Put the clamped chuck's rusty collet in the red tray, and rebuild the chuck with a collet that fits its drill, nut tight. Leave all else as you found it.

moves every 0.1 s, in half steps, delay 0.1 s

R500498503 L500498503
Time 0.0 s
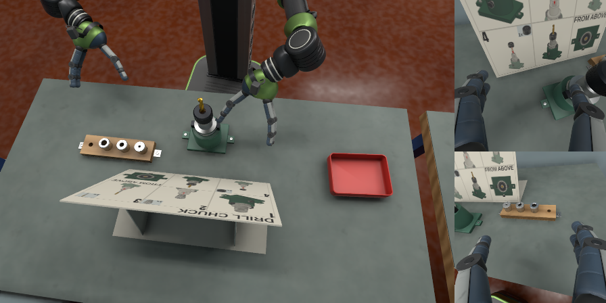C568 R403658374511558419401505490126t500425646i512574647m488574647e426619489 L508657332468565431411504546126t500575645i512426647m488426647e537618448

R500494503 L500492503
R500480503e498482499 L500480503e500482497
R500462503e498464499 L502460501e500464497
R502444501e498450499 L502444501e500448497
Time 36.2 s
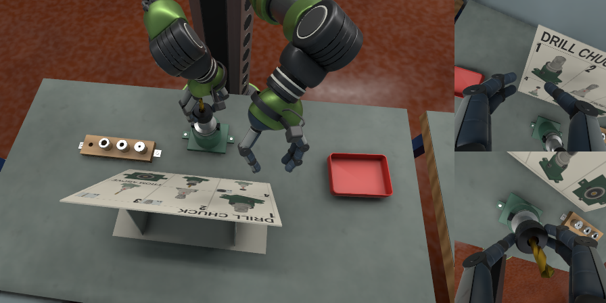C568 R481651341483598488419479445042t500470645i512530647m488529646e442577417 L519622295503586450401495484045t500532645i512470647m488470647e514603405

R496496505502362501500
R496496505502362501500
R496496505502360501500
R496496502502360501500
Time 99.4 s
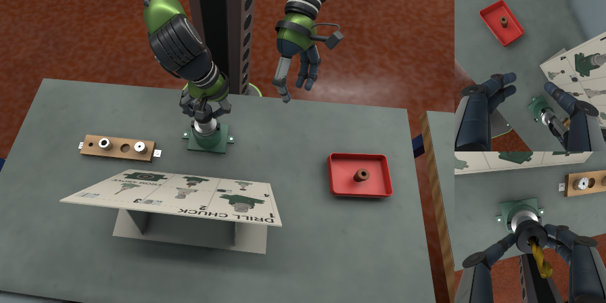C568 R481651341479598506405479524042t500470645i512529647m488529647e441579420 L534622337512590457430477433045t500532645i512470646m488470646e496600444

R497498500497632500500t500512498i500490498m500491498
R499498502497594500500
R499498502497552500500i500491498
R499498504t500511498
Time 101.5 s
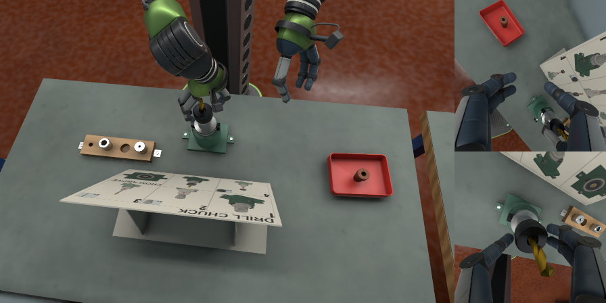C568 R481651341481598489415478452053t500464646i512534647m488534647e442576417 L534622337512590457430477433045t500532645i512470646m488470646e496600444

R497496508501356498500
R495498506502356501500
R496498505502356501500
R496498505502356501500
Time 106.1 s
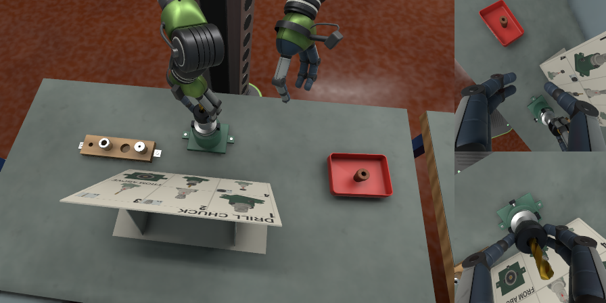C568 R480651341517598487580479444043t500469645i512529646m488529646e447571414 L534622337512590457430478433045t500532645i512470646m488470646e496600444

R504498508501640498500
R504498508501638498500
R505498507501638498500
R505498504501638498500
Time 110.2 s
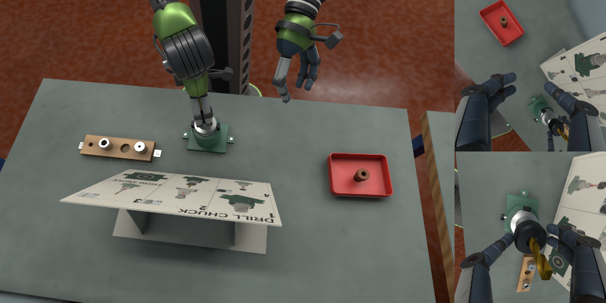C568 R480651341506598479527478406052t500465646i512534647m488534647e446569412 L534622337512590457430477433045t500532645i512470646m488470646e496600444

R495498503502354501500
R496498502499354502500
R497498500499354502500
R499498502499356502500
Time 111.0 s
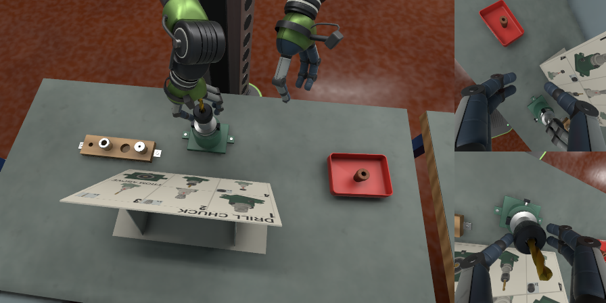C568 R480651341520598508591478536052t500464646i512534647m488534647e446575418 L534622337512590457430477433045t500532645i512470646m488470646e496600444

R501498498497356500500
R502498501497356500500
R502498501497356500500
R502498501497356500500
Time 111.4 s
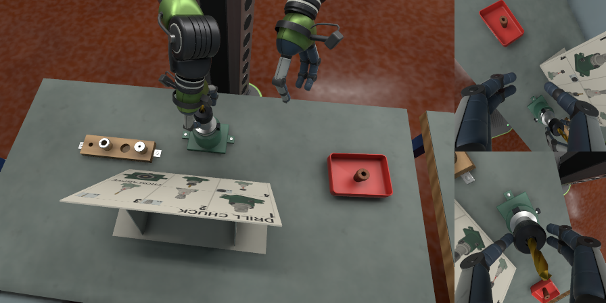C568 R480651341507598521535478591053t500464646i512534647m488534647e444579422 L534622337512590457430477433045t500532645i512470646m488470646e496600444

R502498501498380499500t500500499
R500498500498424499500
R500498500
R499498502498488499500
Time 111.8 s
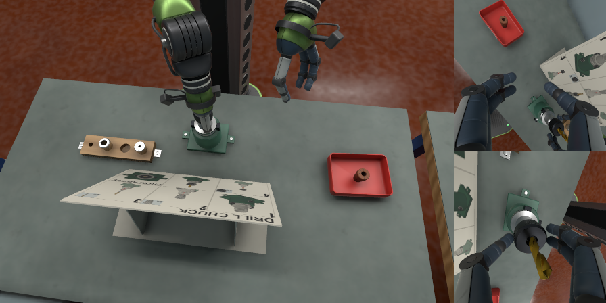C568 R481651341494598521475479595053t500464645i512534647m488534647e442581423 L534622337512590457430477433045t500532645i512470646m488470646e496600444

Rt500500501
hold
hold
Rt500504500i500495500m500496500
Rt500505500m500495500
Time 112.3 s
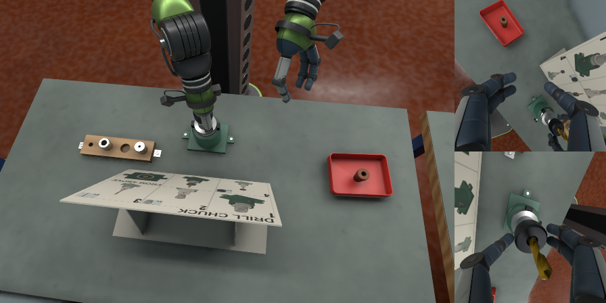C568 R481651340494598520473479594053t500464646i512534647m488534647e442582423 L534622337512590457430477433045t500532645i512470646m488470646e496600444

Rt500506500i500495500m500495500
Rt500504499i500498499m500498499
Rt500513497i500491498m500492498
Rt500521493i500485496m500486496
R499498504500508500500t500521493i500484496m500485496
R496498505500544500500t500521494i500483496m500485497
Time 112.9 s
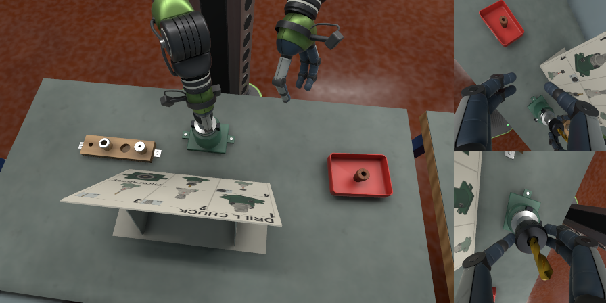C568 R481651340494598520473479594043t500469645i512530646m488530646e442582423 L534622337512590457430478433045t500532645i512470646m488470646e496600444

R495498506500586500500t500519495i500484496
R495498506500620500500t500518495i500485496m500486497
R495498506500634500500t500517495i500487497m500488497
R495498506502638501500t500517496i500488498m500489498
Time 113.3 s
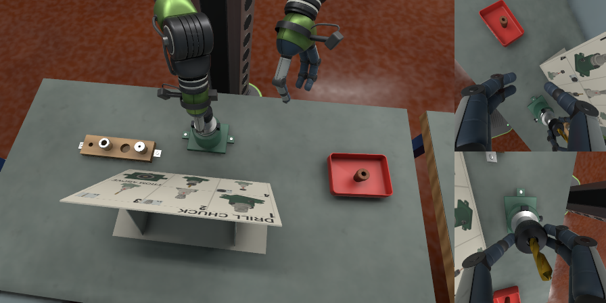C568 R480651340502598521509479597042t500469645i512529646m488529646e443581423 L534622337512590457430478433045t500532645i512470646m488470646e496600444

R495498506500640503500t500516496i500489498m500490498
R497498508500640503500
R495498509500640503500
R497498510502640501500m500490498
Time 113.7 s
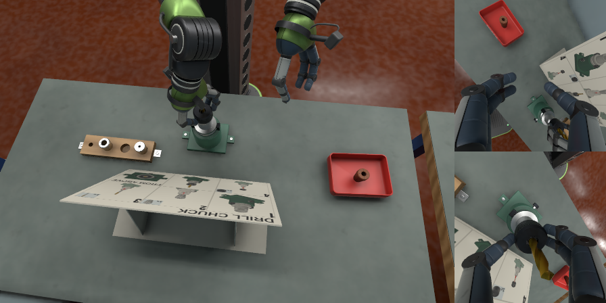C568 R480651340517598513575479562043t500469645i512529647m488529646e445578420 L534622337512590457430478433045t500532645i512470646m488470646e496600444

R497498510502640501500
R500498510502640501500t500515497i500490498
R500498510502640501500m500491498
R501498511502640501500
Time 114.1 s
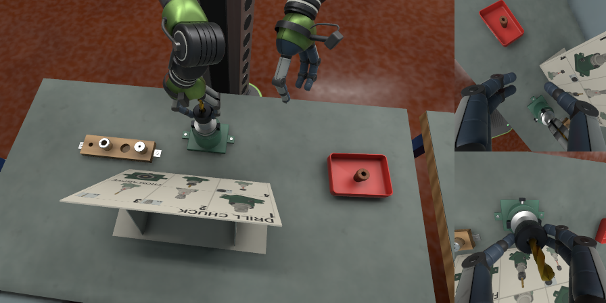C568 R480651341521598497597478490043t500469645i512529647m488529646e447573416 L534622337512590457430478433045t500532645i512470646m488470646e496600444

R503498510503640500500
R503498510503640500500
R504498508501640498500
R504498508501640498500
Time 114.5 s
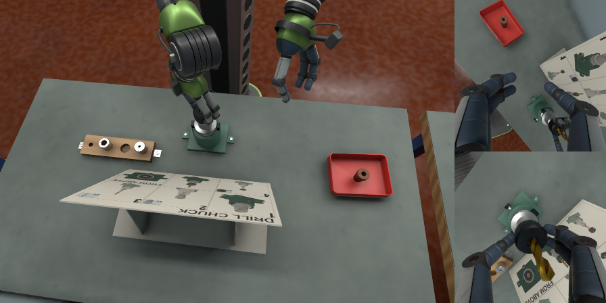C568 R480651341513598483560479423043t500469645i512529647m488529646e447569412 L534622337512590457430478433045t500532645i512470646m488470646e496600444

R505498507501638498500t500513497
R505498504501638498500
R505498504501638498500i500490497
R505498504501638498500m500491498
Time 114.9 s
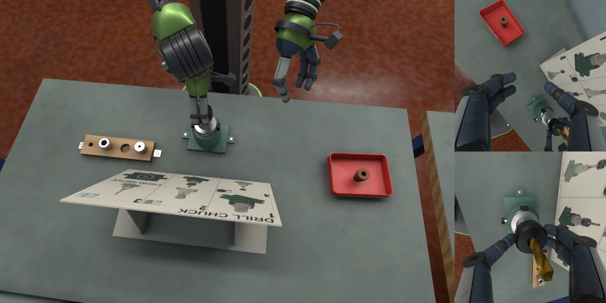C568 R480651341497598479487479403043t500469645i512529647m488529646e445570412 L534622337512590457430478433045t500532645i512470646m488470646e496600444

R504498501501640498500
R504498501498640499500
R503498500498640499500t500513497i500488497m500489497
R500498500498638499500t500514496
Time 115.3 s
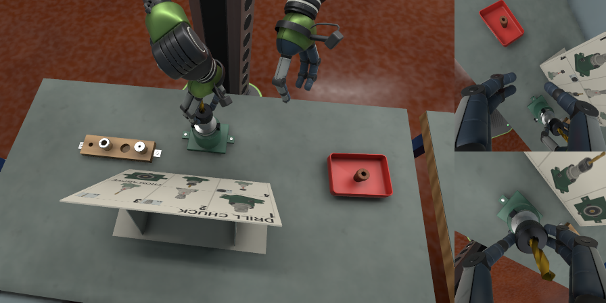C568 R481651341482598488422479441043t500469645i512530646m488530646e443574415 L534622337512590457430477433045t500532645i512470646m488470646e496600444

R500498500498638499500
R500498500498638499500
R498498499498638499500t500515496i500487497m500489497
R497498500498638499500t500516496m500488497
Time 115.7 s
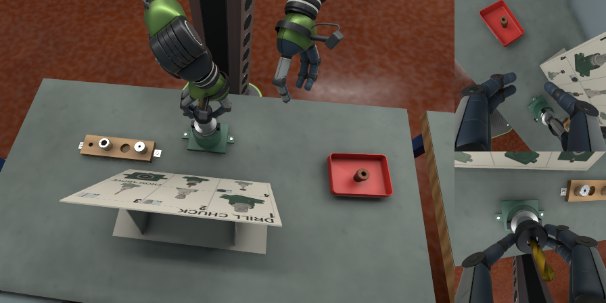C568 R481651341479598504403478515043t500469645i512530646m488529646e441579420 L534622337512590457430477433045t500532645i512470646m488470646e496600444

R497498500498630499500t500517496i500486497
R499498502497594500500
R499498502499552502500i500487497
R499498504499520502500
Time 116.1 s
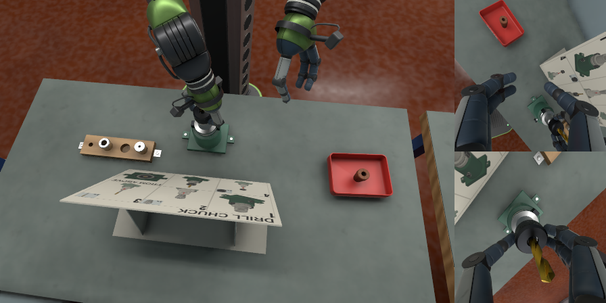C568 R481651340487598517438479575043t500469645i512529646m488529646e441582423 L534622337512590457430478433045t500532645i512470646m488470646e496600444

hold
Rt500516497
hold
R499498504500498500500t500508499i500494499m500494499
R499498504500494500500t500500499i500499500m500499500
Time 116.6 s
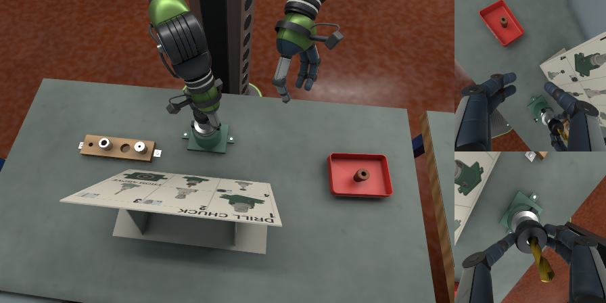C568 R481651340488598517444479581043t500469645i512529646m488529646e441582423 L534622337512590457430478433045t500532645i512470646m488470646e496600444

R499498504500486500500t500499499i500501500m500502500
R499498504500476500500t500498500i500503500m500503500
R501498506502450501500t500498500i500503500m500504500
R501498506502412501500
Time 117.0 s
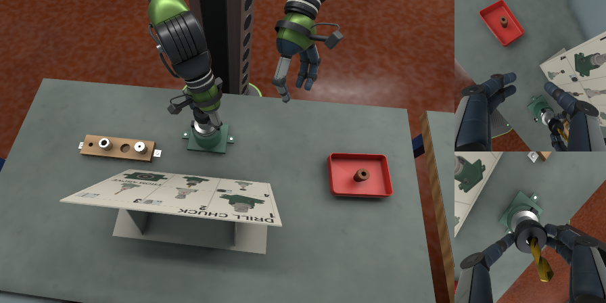C568 R481651341487598516439479577047t500467645i512531647m488531646e441582423 L534622337512590457430477433045t500532645i512470646m488470646e496600444

R502498507500380500500
R501498506498364499500t500499500i500501500
R502498507498358499500
R501498506500356497500i500502500
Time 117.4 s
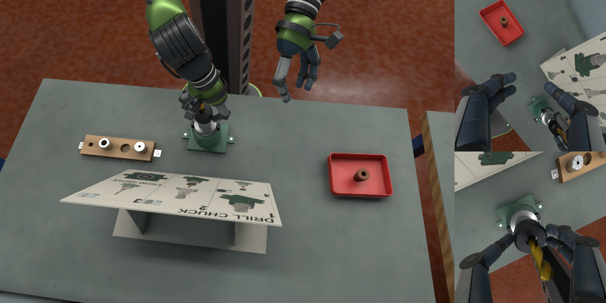C568 R481651341479598507407478531051t500465645i512533647m488533646e441580421 L534622337512590457430477433045t500532645i512470646m488470646e496600444

R501498506501354498500m500501500
R499498504501354498500
R498498506501356498500
R497498508501356498500
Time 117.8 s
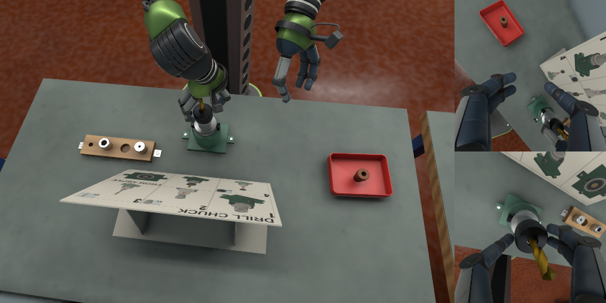C568 R481651341481598489415478452052t500465645i512534647m488534646e442576417 L534622337512590457430477433045t500532645i512470646m488470646e496600444

R497496508501356498500
R497498508502356501500
R496496505502356501500
R496498505502356501500
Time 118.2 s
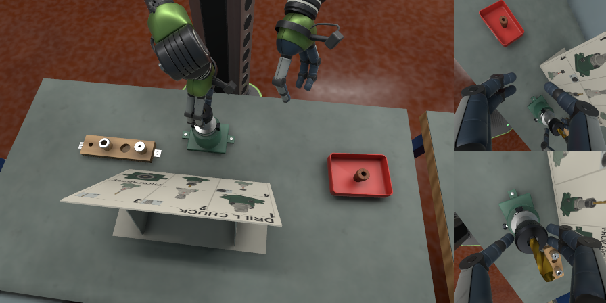C568 R480651341496598479477478405052t500465645i512535647m488534646e445571413 L534622337512590457430477433045t500532645i512470646m488470646e496600444

R496496502502356501500
R495498503502356501500
R496496502502354501500
R496498502500354500500
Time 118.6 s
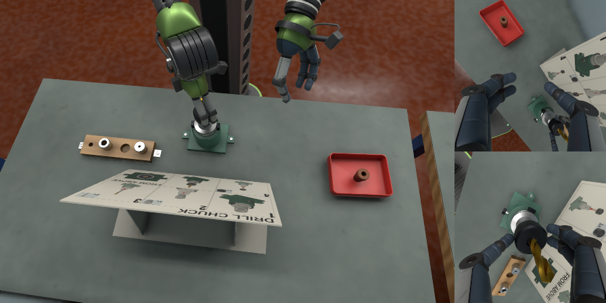C568 R480651341512598482555478419052t500465645i512535647m488534646e447568412 L534622337512590457430477433045t500532645i512470646m488470646e496600444

R499498502499354502500
R498500503499356502500
R499498502499356502500
R497498500499356502500
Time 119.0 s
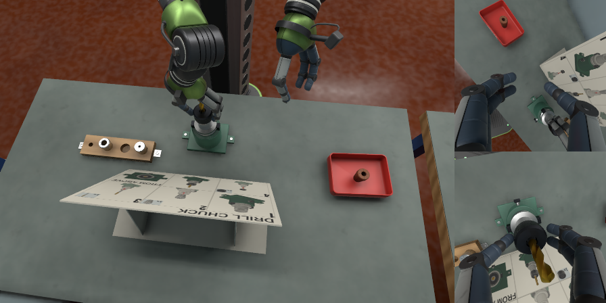C568 R480651341522598497597478486053t500465645i512535647m488534646e447572415 L534622337512590457430477433045t500532645i512470646m488470646e496600444

R498498499499356502500
R500498500499356502500
R503498500497356500500
R502498501497356500500
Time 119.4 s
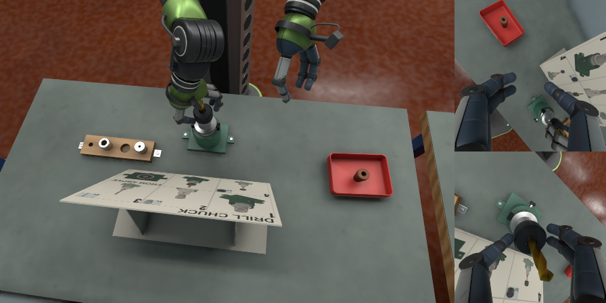C568 R480651341517598514576478562053t500464645i512535647m488534646e446577419 L534622337512590457430477433045t500532645i512470646m488470646e496600444

R502498501497356500500
R502498501498356499500t500500501
R502498501498380499500
R500498500497424498500
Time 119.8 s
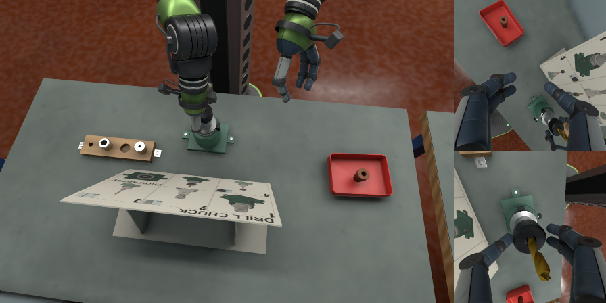C568 R481651341501598522506478597053t500464645i512535647m488534646e443581423 L534622337512590457430477433045t500532645i512470646m488470646e496600444

hold
R499498502498488499500
hold
hold
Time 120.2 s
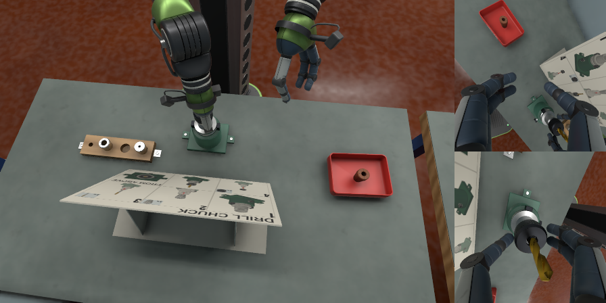C568 R481651340494598520473479594053t500464646i512535647m488534646e442582423 L534622337512590457430477433045t500532645i512470646m488470646e496600444

hold
Rt500505499i500496500m500496500
Ri500495500m500495500
Rt500506499i500495500
Rt500503500i500498500m500499500
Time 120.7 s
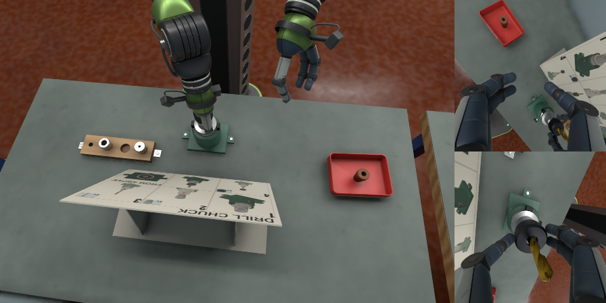C568 R481651340494598520473479594047t500467645i512532647m488531646e442582423 L534622337512590457430477433045t500532645i512470646m488470646e496600444

Rt500512497i500492498m500493498
Rt500522493i500484496m500485496
R499498504500508500500t500526491i500481495m500481495
R496498505500544500500t500524492i500482495m500483496
R493498505500586500500t500523493m500483496
R493498505500620500500t500522494i500483496m500485497
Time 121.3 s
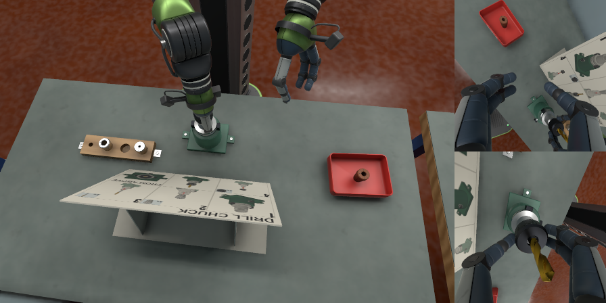C568 R481651340496598521479479595042t500470644i512530646m488529646e442582423 L534622337512590457430478433045t500532645i512470646m488470646e496600444

R492498507502634501500t500521494i500484496
R494498508500640503500t500520495i500485497m500486497
R494498508500640503500t500519495i500486497m500487497
R495498509500640503500m500488497
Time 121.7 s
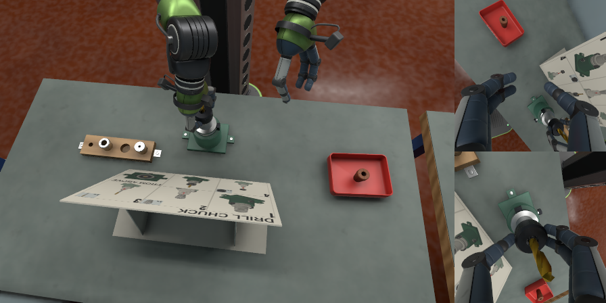C568 R480651340511598519545478586043t500469645i512529646m488529646e444580422 L534622337512590457430478433045t500532645i512470646m488470646e496600444

R495498509502640501500t500518495i500487497
R497498510502640501500t500517496i500488497m500489498
R499498512502640501500
R499498512502640501500
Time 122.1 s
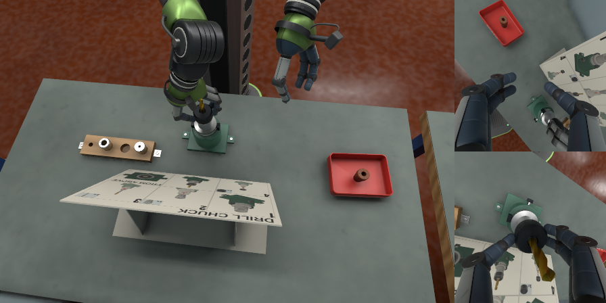C568 R480651340521598506593478528043t500469645i512529646m488529646e446575418 L534622337512590457430478433045t500532645i512470646m488470646e496600444

R500498513502640501500t500516496
R501498511503640500500
R503498510503640500500
R504498511503640500500
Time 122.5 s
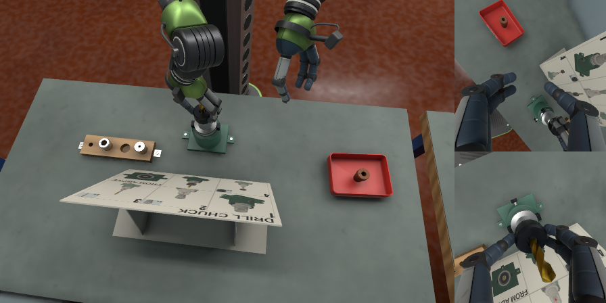C568 R480651341519598489586478453043t500469645i512529646m488529646e447571414 L534622337512590457430478433045t500532645i512470646m488470646e496600444

R505498509503640500500
R507498508501640498500i500489497m500490497
R505498507501640498500
R506498505501640498500
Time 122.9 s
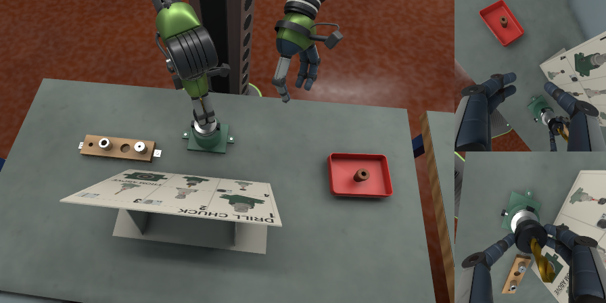C568 R480651341505598479526479406043t500469645i512529646m488529646e447568411 L534622337512590457430478433045t500532645i512470646m488470646e496600444

R506498505500640497500i500488497m500489497
R506498502500640497500t500517496i500487497m500488497
R504498501500638497500m500487497
R504498501500638497500
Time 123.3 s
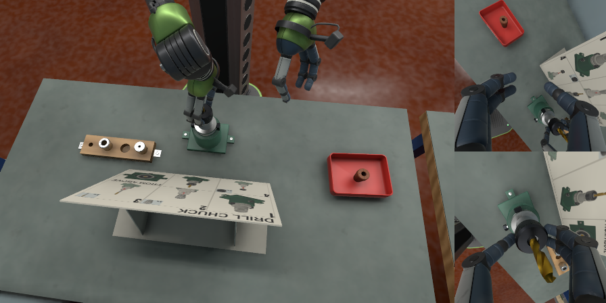C568 R480652341488598482451478416043t500469645i512530646m488529646e444572414 L534622337512590457430477433045t500532645i512470646m488470646e496600444

R503498500498638499500
R501498498498638499500
R501498498498638499500
R500498497498638499500
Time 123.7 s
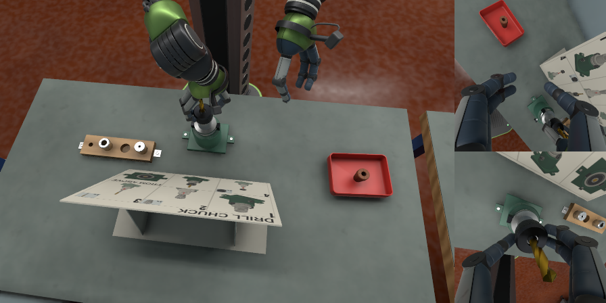C568 R481652341479598495405478476043t500469645i512530646m488529646e442577418 L534622337512590457430477433045t500532645i512470646m488470646e496600444

R498498499498640499500
R498498499498640499500
R497498500498632499500
R497498500497594500500
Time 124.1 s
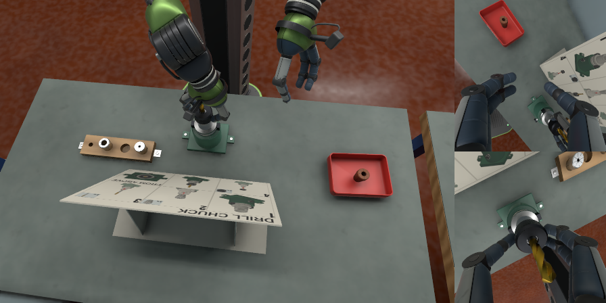C568 R481652341482598512417479551043t500469645i512530646m488529646e441581421 L534622337512590457430477433045t500532645i512470646m488470646e496600444

Rt500516496m500489497
hold
hold
R499498504500502500500
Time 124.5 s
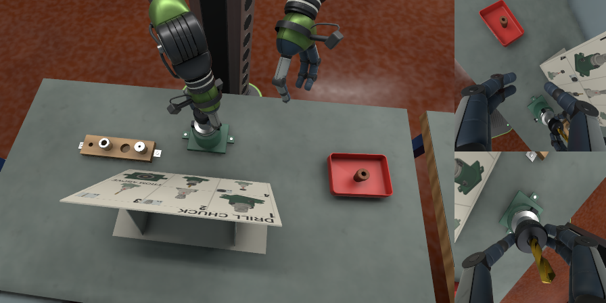C568 R481652340488598517444480580043t500469645i512530646m488529646e441582423 L534622337512590457430477433045t500532645i512470646m488470646e496600444

hold
hold
hold
R498498503500496500500t500508499i500494499m500494499
R498498503502490501500t500501500i500500501m500500501
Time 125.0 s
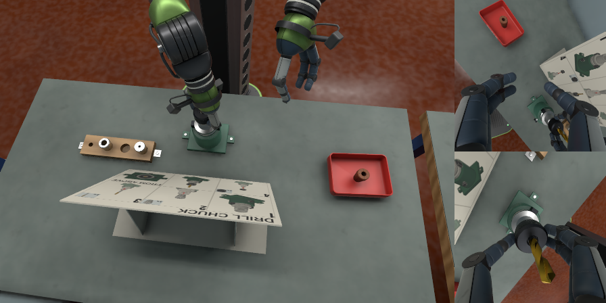C568 R481652340488598517444480581043t500469645i512530646m488529646e441582423 L534622337512590457430477433045t500532645i512470646m488470646e496600444

R499498504502480501500t500499500i500502500m500502500
R499498504500466500500t500498500i500503500m500503500
R501500506500438500500t500497499i500503499m500503499
R501498506500412500500t500498500
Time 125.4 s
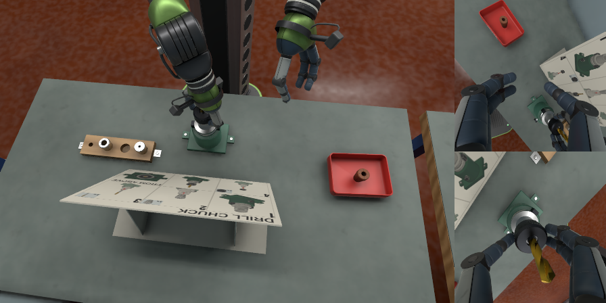C568 R481652341486598516434479572048t500467645i512532647m488531646e441582423 L534622337512590457430477433045t500532645i512470646m488470646e496600444

R502498507500392500500
R502498507500384500500m500501500
R502498507500380497500i500501500
R501498506500380497500
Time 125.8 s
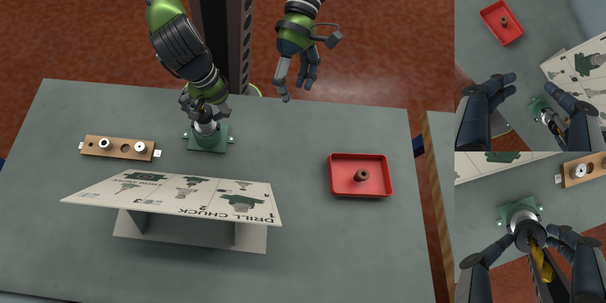C568 R481652341479598505405478523051t500465645i512534646m488533646e441580421 L534622337512590457430477433045t500532645i512470646m488470646e496600444

R499498504501378498500m500501500
R499498504500380500500
R498498506500380500500
R498496506501386498500t500499500m500501500
